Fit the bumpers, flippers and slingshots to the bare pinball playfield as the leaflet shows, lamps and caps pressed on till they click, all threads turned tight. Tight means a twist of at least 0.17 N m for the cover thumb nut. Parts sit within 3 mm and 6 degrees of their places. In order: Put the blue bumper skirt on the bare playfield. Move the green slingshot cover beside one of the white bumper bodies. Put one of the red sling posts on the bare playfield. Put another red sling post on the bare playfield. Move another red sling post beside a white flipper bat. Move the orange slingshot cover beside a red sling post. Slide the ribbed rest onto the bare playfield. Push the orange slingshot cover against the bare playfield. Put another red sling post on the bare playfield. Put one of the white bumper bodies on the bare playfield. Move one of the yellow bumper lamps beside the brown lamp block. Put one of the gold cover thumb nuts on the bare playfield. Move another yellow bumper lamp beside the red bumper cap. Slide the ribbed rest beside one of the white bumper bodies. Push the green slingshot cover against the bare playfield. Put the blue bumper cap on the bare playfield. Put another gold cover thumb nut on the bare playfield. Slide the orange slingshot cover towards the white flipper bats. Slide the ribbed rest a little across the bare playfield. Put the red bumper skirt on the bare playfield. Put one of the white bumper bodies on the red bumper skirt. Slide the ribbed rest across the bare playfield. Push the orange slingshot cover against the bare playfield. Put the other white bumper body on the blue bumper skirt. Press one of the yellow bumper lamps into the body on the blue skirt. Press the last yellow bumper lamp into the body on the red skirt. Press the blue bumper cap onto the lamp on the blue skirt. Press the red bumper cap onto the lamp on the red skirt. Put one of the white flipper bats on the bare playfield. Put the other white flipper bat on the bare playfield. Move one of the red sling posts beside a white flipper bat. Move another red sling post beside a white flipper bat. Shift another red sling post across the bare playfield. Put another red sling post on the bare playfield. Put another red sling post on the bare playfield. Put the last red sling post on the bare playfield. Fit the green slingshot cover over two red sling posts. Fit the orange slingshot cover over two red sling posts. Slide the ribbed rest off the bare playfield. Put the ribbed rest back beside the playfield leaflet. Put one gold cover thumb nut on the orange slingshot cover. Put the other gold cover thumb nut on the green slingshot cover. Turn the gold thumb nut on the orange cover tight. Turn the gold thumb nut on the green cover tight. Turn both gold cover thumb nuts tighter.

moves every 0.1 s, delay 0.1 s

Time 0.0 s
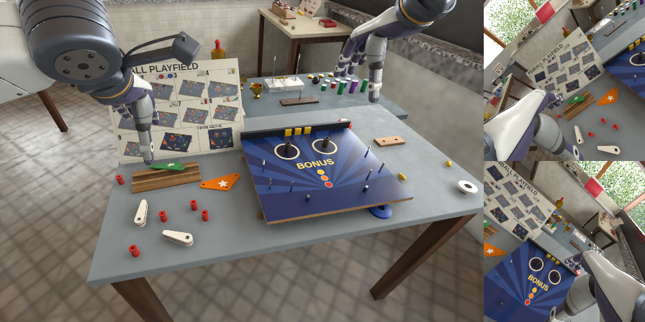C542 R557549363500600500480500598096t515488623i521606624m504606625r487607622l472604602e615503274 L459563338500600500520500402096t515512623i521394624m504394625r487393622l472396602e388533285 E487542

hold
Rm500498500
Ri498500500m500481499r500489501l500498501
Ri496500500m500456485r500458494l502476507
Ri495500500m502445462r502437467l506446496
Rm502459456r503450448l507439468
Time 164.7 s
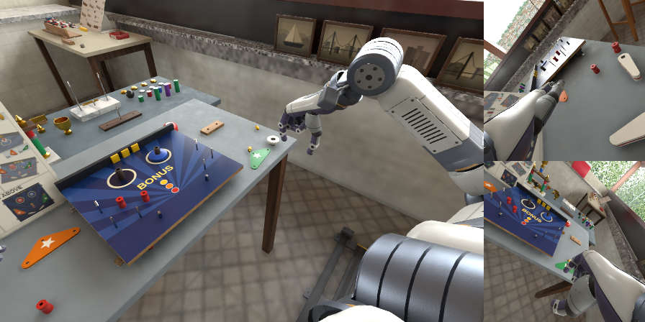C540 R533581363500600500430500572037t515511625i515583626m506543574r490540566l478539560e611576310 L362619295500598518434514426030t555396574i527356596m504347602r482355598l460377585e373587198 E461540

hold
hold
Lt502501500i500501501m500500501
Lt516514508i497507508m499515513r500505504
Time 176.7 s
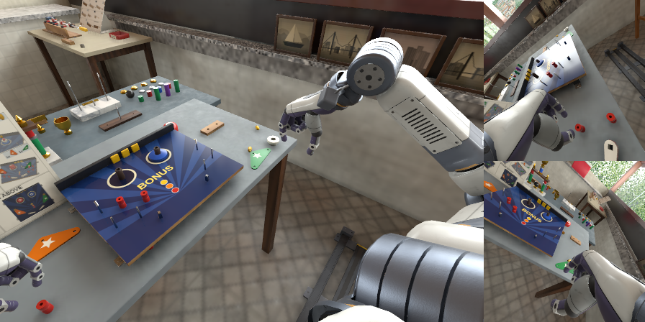C540 R533582363500600500430500572037t515511625i515583626m506543574r490540566l478539560e611576310 L404615295500600499459499409015t515474625i515433626m506456574r490460566l478461559e372528204 E461540

hold
hold
hold
L500500500
L500504500
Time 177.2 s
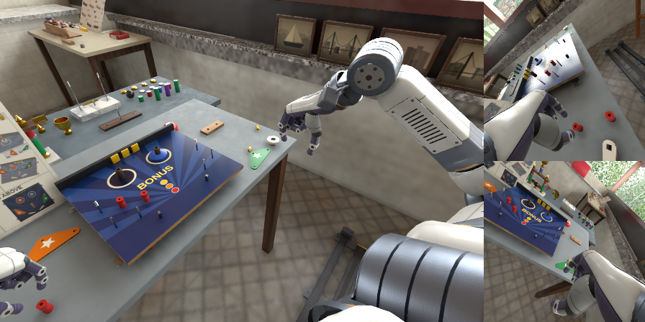C540 R533582363500600500430500572037t515511625i515583626m506543574r490540566l478539560e611576310 L404615295500600500460500409015t515474625i515433626m506456574r490460566l478461559e371528204 E461540

L499510500
L499518500
L499525500501500500500
L499527500
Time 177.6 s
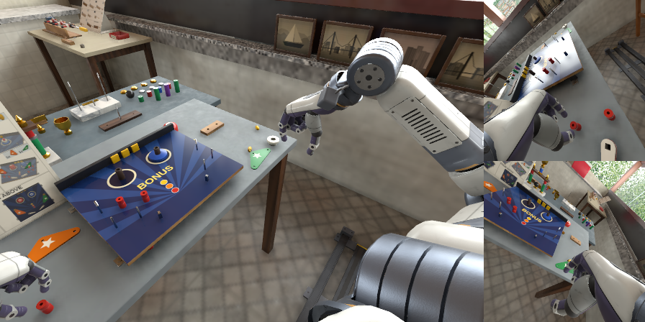C540 R533582363500600500430500572037t515511625i515583626m506543574r490540566l478539560e611576310 L404623295500600500460500409015t515474625i515433626m506456574r490460566l478461559e371530207 E461540

L499522500
L500513500
hold
hold
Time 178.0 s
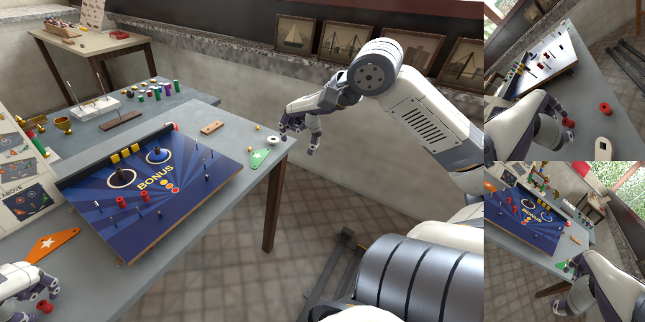C540 R533582363500600500430500572037t515511625i515583626m506543574r490540566l478539560e611576310 L404627295500600500460500409015t515474625i515433626m506456574r490460566l478461559e371532209 E461540

hold
Lt500493500i500506500
hold
Lt500494500i500506500
Lt500494500i501507500
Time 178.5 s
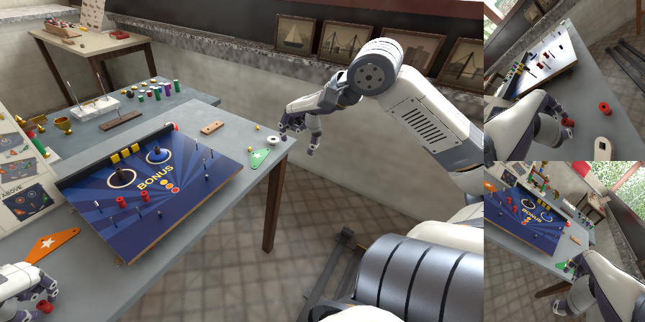C540 R533582363500600500430500572037t515511625i515583626m506543574r490540566l478539560e611576310 L404627295500600501460500409006t515468625i515438626m506456574r490460566l478461559e371532209 E461540

Lt500495500i501506500
Lt500497499i501504499
Lt500491496i501509496m500500498r500499498l501500499
Lt501486494i502514494m500500497r500500497l501500497
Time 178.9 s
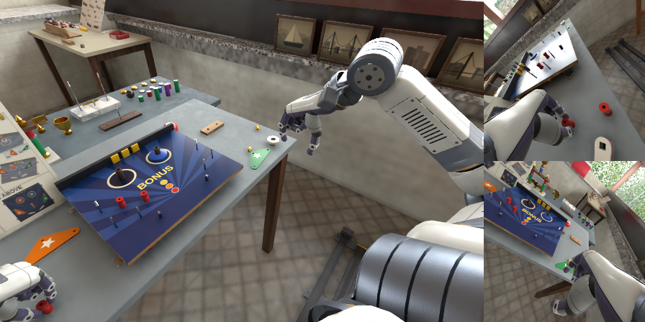C540 R533582363500600500430500572037t515511625i515583626m506543574r490540566l478539560e611576310 L404627295500600501460500409004t515467624i516440626m506456573r490460565l479461559e371532209 E461540

Lt501485495i502514495m500500497r500500497
Lm500500497r500500497l501500497
Lm500500497r500500497l501499497
Lt502486496m500500497r500500497
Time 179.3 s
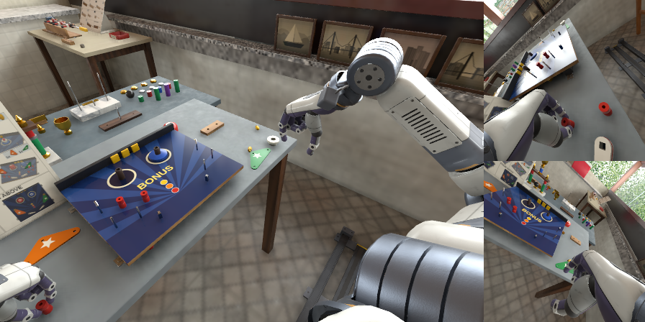C540 R533582363500600500430500572037t515511625i515583626m506543574r490540566l478539560e611576310 L404627295500600501460500409003t515466624i516440626m507456570r490460562l479461555e371532209 E461540

Lm500500497r500500497l500500498
Lm500500497r500499497l500500498
hold
L500498500m500500497r500499498l500499498
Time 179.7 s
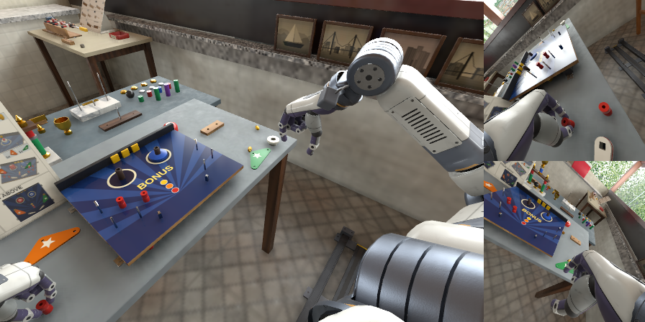C540 R533582363500600500430500572037t515511625i515583626m506543574r490540566l478539560e611576310 L404627295500600500460500409003t516466624i516440626m507456566r490459558l479460553e371532209 E461540

L500496500
L500490500
L500484500m500499498r499499499l500499499
L500472501
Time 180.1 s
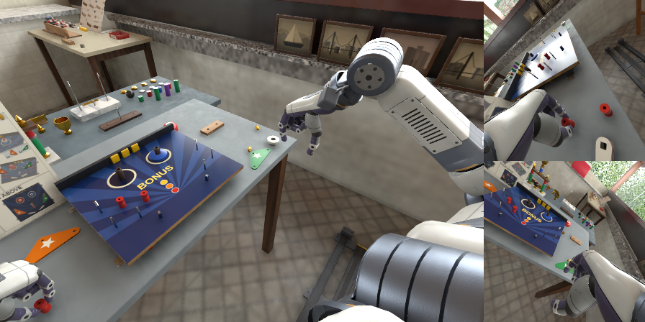C540 R533582363500600500430500572037t515511625i515583626m506543574r490540566l478539560e611576310 L404623295500600501460500409003t516466624i516440626m507455563r490458557l478459551e371531208 E461540

L500462500
L500454500r500498499
L500455500
L500464500
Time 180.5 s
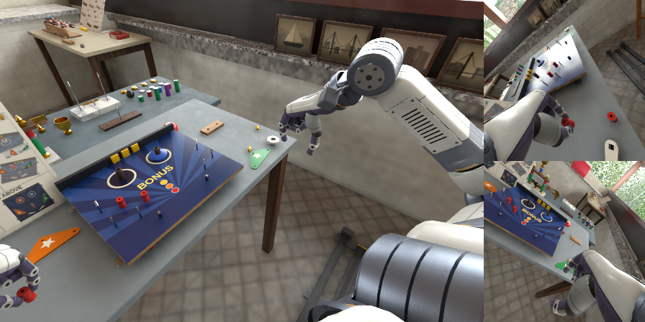C540 R533582363500600500430500572037t515511625i515583626m506543574r490540566l478539560e611576310 L404606295500600501460501409003t516466624i516440626m507455563r490457556l478459551e372526201 E461540

L500477501
L500489500
hold
hold
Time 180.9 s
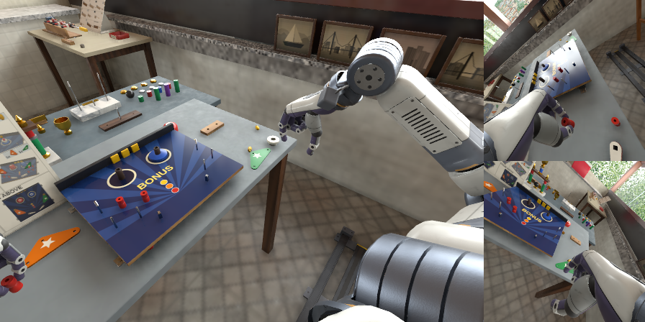C540 R533582363500600500430500572037t515511625i515583626m506543574r490540566l478539560e611576310 L404601295500600501460500409003t516466624i516440626m507455563r490457556l478459551e372525199 E461540

hold
L500492500
L500481500
L500465501
L500455500
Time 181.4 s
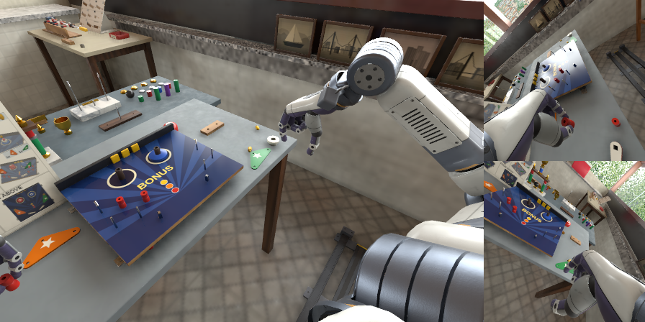C540 R533582363500600500430500572037t515511625i515583626m506543574r490540566l478539560e611576310 L404597295500600500460500409003t516466624i516440626m507455563r490457556l478459551e373523197 E461540

L500458500
L500469500
L500485500
hold
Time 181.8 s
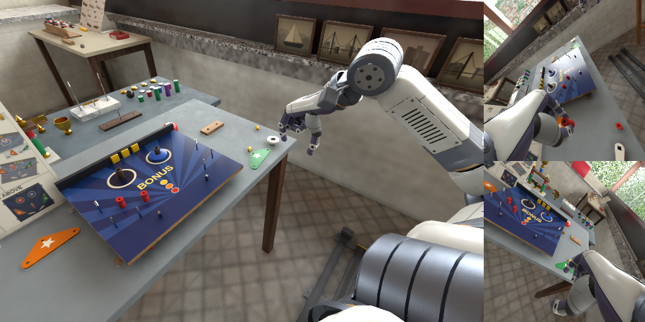C540 R533582363500600500430500572037t515511625i515583626m506543574r490540566l478539560e611576310 L404582295500600501460500409003t516466624i516440626m507455563r490457556l478459551e375519195 E461540

hold
hold
L496499498500499500500
L485496492500496500500
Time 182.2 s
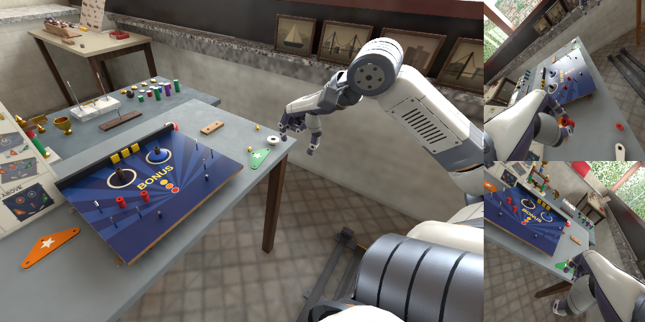C540 R533582363500600500430500572037t515511625i515583626m506543574r490540566l478539560e611576310 L403582295500600500460500408003t516466624i516440626m507455563r490457556l478459551e375519194 E461540

L470492483500492501500
L456488472501489501500e504503462
L449486464501486501500e507505454
L448486458501485501500e509509451
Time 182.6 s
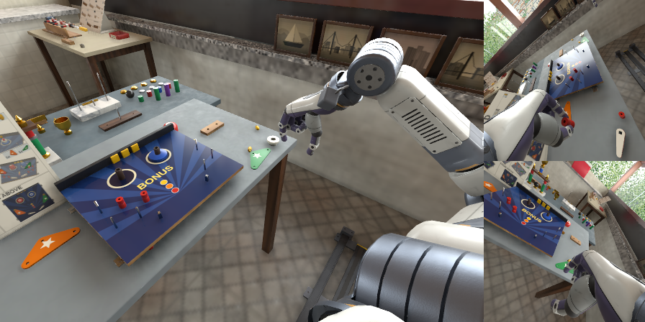C540 R533582363500600500430500572037t515511625i515583626m506543574r490540566l478539560e611576310 L388578285499600502473501404003t516466624i516440626m507455563r490457556l478459551e376521181 E461540

L452489456500485502500e510513452
L457492456500486502500e511515455
L465496460500487502500e510519461
L473500465500489502500e509520468
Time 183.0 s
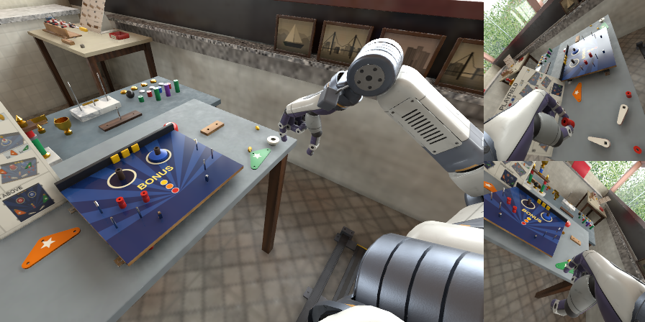C540 R533582363500600500430500572037t515511625i515583626m506543574r490540566l478539560e611576310 L369574267496600502494502400003t516466624i516440626m507455563r490457556l478459551e379528163 E461540

L480503472500491502500e507519476
L487503480499494501500e505515482
L492502488499496501500e503510489
Le501504496
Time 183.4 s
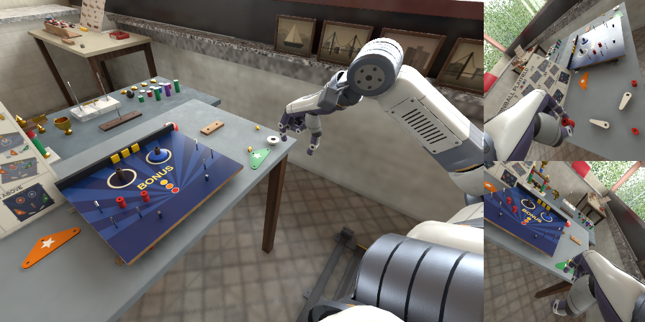C540 R533582363500600500430500572037t515511625i515583626m506543574r490540566l478539560e611576310 L364575260495600502501502400003t516466624i516440626m507455563r490457556l478459551e381534155 E461540

L499501499
hold
hold
hold
L500500499
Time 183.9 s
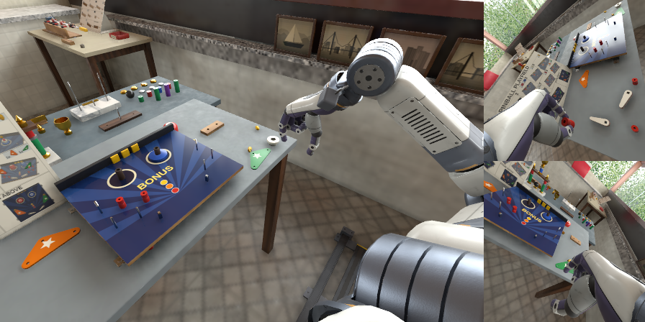C540 R533582363500600500430500572037t515511625i515583626m506543574r490540566l478539560e611576310 L364576260495600502502502400003t516466624i516440626m507455563r490457556l478459551e381535155 E461540

L499501497
L496502492501498499500e502510493
L492505486501496498500e503519488
L491509482502494496500t501487496i503515495e503530486
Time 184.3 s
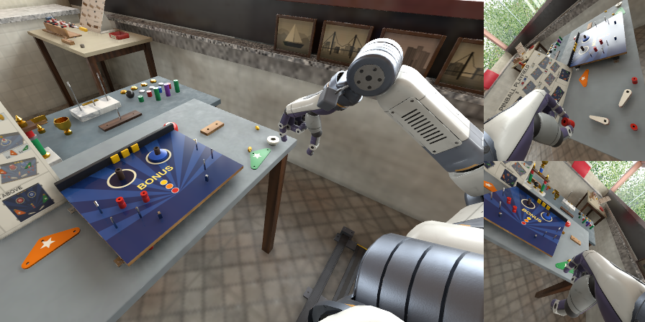C540 R533582363500600500430500572037t515511625i515583626m506543574r490540566l478539560e611576310 L362577256496600502505503400003t516466624i516440626m507455563r490457556l478459551e382538152 E461540

L492513483502495495500e503536486
L495515487503496494500e502540490
L499516493502497494500e499541496
L503514499502499495500
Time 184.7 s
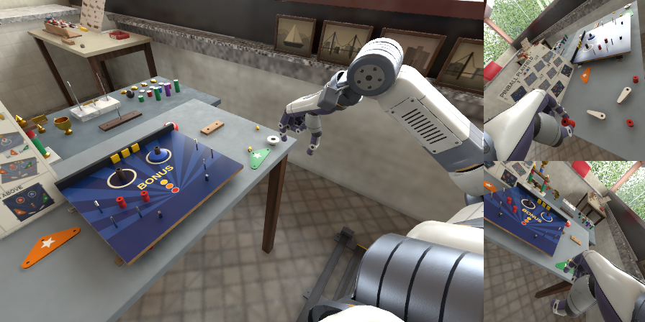C540 R533582363500600500430500572037t515511625i515583626m506543574r490540566l478539560e611576310 L361582252503600506511506401003t516466624i517441626m507455563r490457556l478459551e383554149 E461540

L504512501501500496500e498528505
L503507502e499516503
L501503501500500499500
L501501500
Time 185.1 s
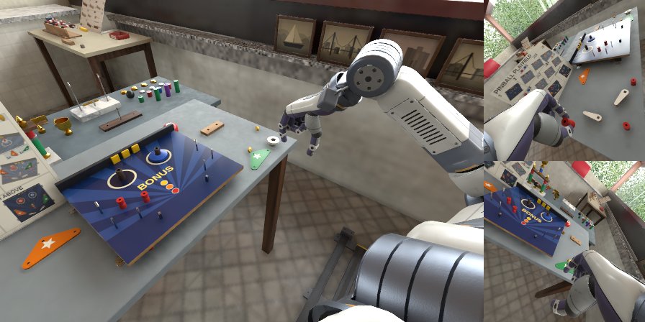C540 R533582363500600500430500572037t515511625i515583626m506543574r490540566l478539560e611576310 L362586252507600507511506401003t516466624i517441626m507455563r490457556l478459551e382562150 E461540

hold
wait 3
L501501501
L502502502e499502502
L503503503500501500500e498504504
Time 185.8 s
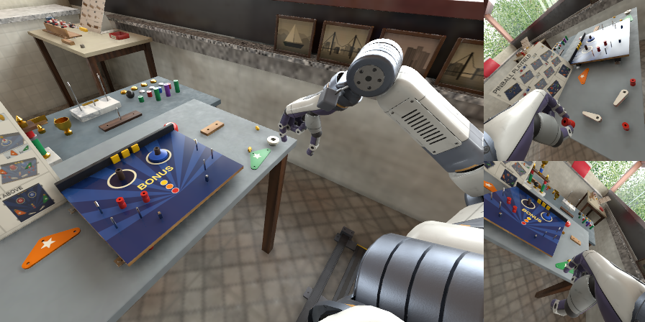C540 R533582363500600500430500572037t515511625i515583626m506543574r490540566l478539560e611576310 L362586253507600507511506401003t516466624i517441626m507455563r490457556l478459551e382562150 E461540

L504504505e497511507
L506506507499502501500e496514509
L508508511499503501500e494518514
L511508516499504502500e493523517
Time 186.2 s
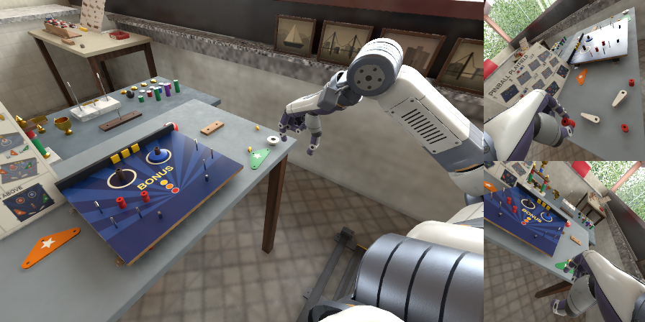C540 R533582363500600500430500572037t515511625i515583626m506543574r490540566l478539560e611576310 L364588255507600506508505400003t516466624i517441626m507455563r490457556l478459551e381567154 E461540

L515507521499505501500e491526524
L520506526499507501500t502486496e489525531
L524504532499509502500e487521538
L529502536499511502500e487518543
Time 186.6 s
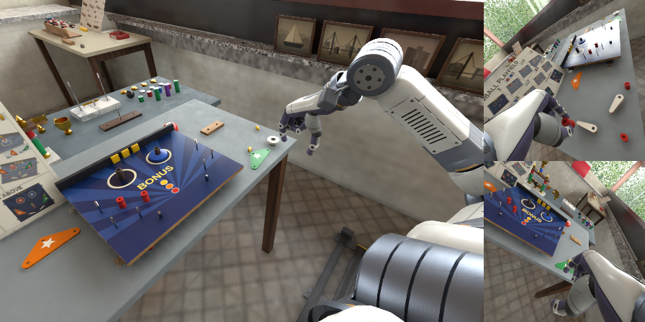C540 R533582363500600500430500572037t515511625i515583626m506543574r490540566l478539560e611576310 L372590265505600504499504400004t516466624i517441626m507455563r490457556l478459551e377577165 E461540

L532497538499512502500e487514547
L535494539499513502500e488509550
L536491539499514502500e488501551
L538489537500514502500e491498550
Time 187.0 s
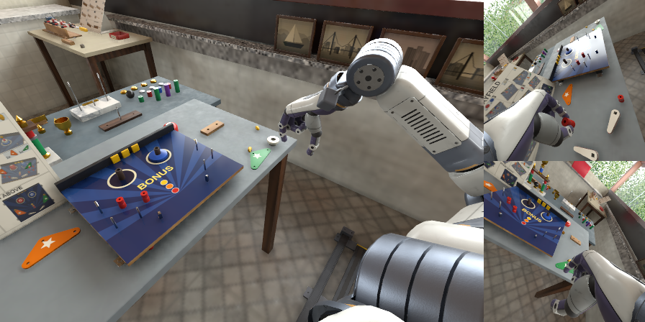C540 R533582363500600500430500572037t515511625i515583626m506543574r490540566l478539560e611576310 L387588281502600501479502402004t516466625i517441626m507455563r490457556l478459551e372580185 E461540

L537488534500514502500e493493547
L535487529500513502500e495491542
L530488523500511501500e497489536
L524490518500508501500e498491527
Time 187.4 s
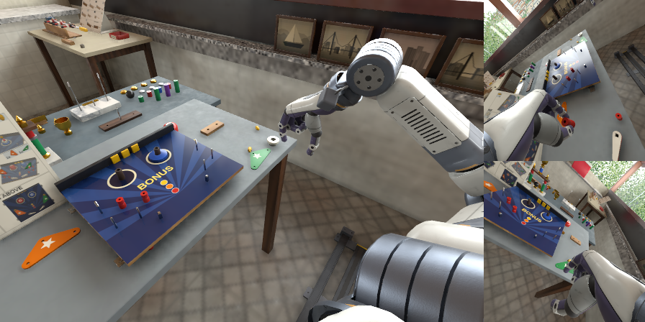C540 R533582363500600500430500572037t515511625i515583626m506543574r490540566l478539560e611576310 L400583292500600501463501407004t516466625i517441626m507455563r490457556l478459551e370577201 E461540

L517493512500506500500e499492518
L510496506
L504498502
hold
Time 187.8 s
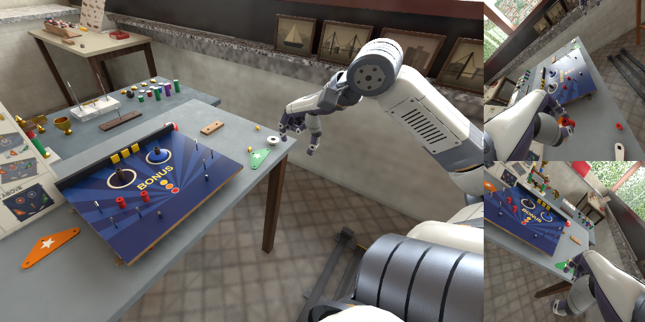C540 R533582363500600500430500572037t515511625i515583626m506543574r490540566l478539560e611576310 L404582294500600500460500408004t516466625i517441626m507455563r490457556l478459551e370575207 E461540

hold
hold
L501500502t503486495
L505501507
L511502515
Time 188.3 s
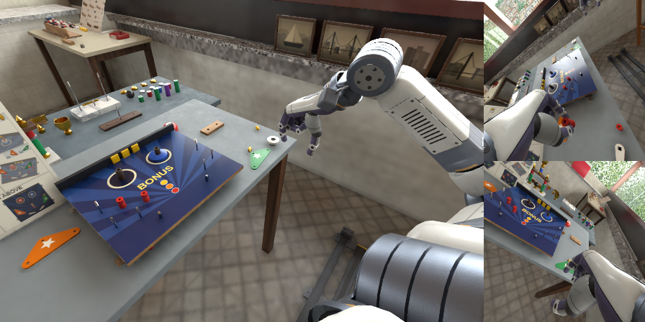C540 R533582363500600500430500572037t515511625i515583626m506543574r490540566l478539560e611576310 L405582296500600501460501408003t518466624i517441626m507455563r490457556l478459551e370575208 E461540

L520504525500500499500
L529505534499500499500e510506543
L538505539e514507550
L545504542e519506555
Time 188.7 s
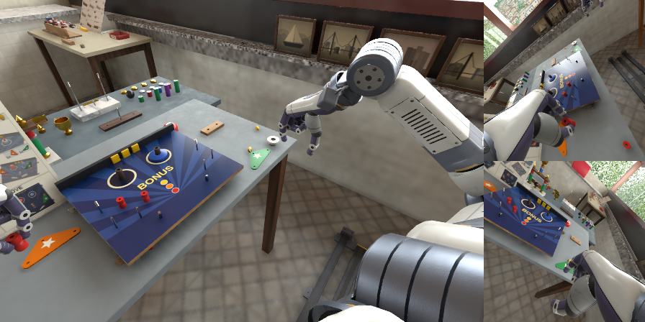C540 R533582363500600500430500572037t515511625i515583626m506543574r490540566l478539560e611576310 L415584307501600499460500408003t518466624i517441626m507455563r490457556l478459551e374577222 E461540

L550503542500500500500t500487496e523504555
L553502539e526502553
L553501534e527502547
L548500527501500501500e526500540
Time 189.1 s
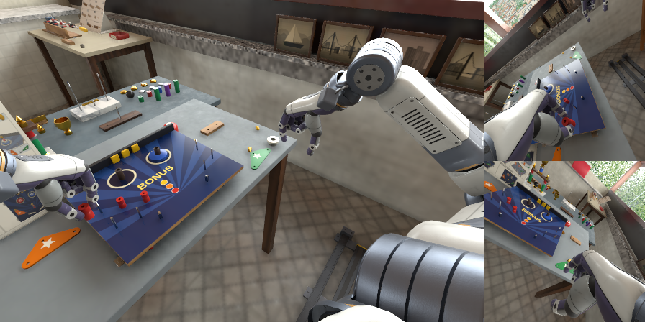C540 R533582363500600500430500572037t515511625i515583626m506543574r490540566l478539560e611576310 L437585323501600499460499408004t518466624i517441626m507455563r490457556l478459551e384578243 E461540

L540499521e523499532
L529499514501500501500
L515500507
L505500502
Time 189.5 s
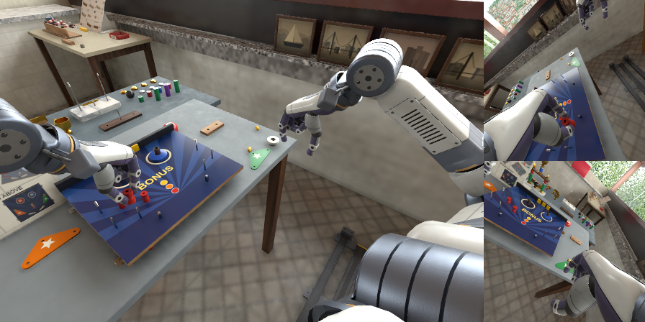C540 R533582363500600500430500572037t515511625i515583626m506543574r490540566l478539560e611576310 L447584328500600499460499408004t518466624i517441626m507455563r490457556l478459551e391578253 E461540

hold
hold
hold
L500508500501501500500
L500517500
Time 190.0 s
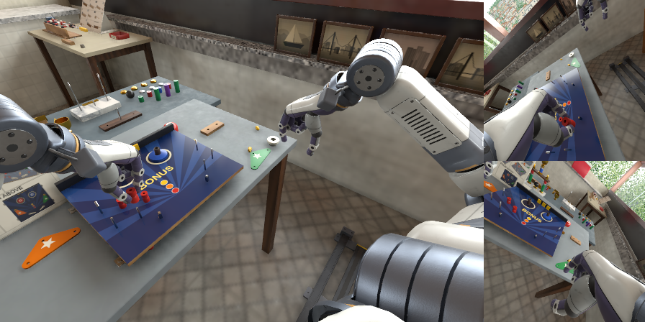C540 R533582363500600500430500572037t515511625i515583626m506543574r490540566l478539560e611576310 L447585328500600500459500409004t518466624i517441626m507455563r490457556l478459551e391578252 E461540

L500533500
L500545501
L500554501
L500553500
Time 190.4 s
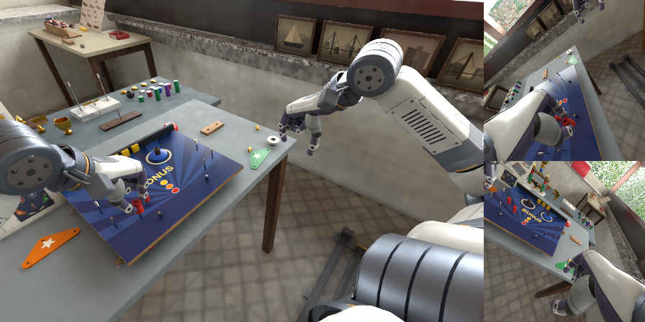C540 R533582363500600500430500572037t515511625i515583626m506543574r490540566l478539560e611576310 L447598329500600500459500409004t518466624i517441626m507455563r490457556l478459551e391588248 E461540

L500542499
L500528500
L500518500
L500512500t499487496
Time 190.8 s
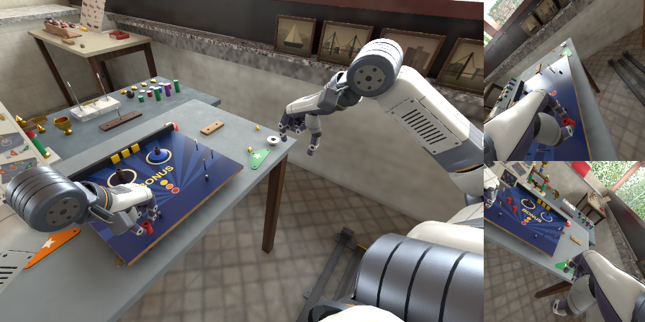C540 R533582363500600500430500572037t515511625i515583626m506543574r490540566l478539560e611576310 L448613329500600501459501409004t518466624i517441626m507455563r490457556l478459551e392594244 E461540

L500509500
L500506500
hold
hold
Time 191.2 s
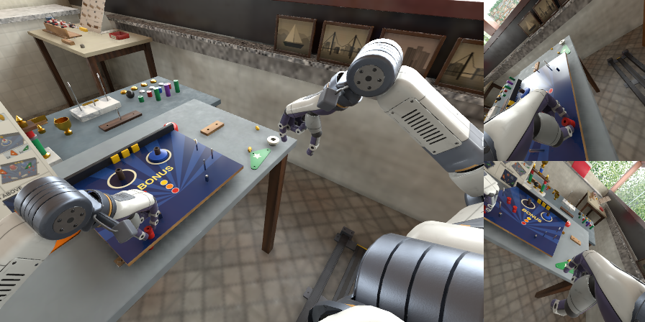C540 R533582363500600500430500572037t515511625i515583626m506543574r490540566l478539560e611576310 L447617328500600501459501409004t516466624i517441626m507455563r490457556l478459551e392596243 E461540

hold
Ri501501500m500500501
Rt500495501i502507501m500501512
Rt500487500i505514500m499510531
Rt500481499i506519499m499539546
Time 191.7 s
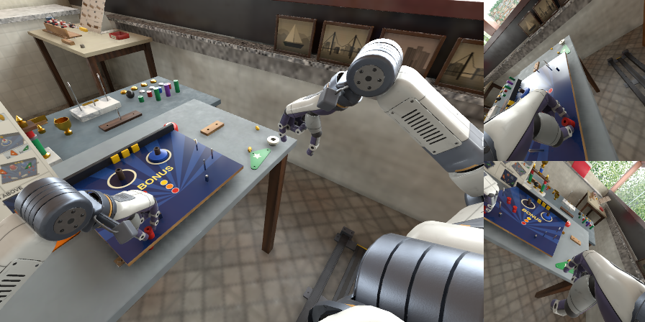C540 R533582363500600500430500572042t515508625i516588626m506543582r490540566l478539560e611576310 L447617328500600501459501409004t516466624i517441626m507455563r490457556l478459551e392596243 E461540

Rt500483498i506513499m501559537
Ri504508498m501544518
Rm501527502
Rm500511499
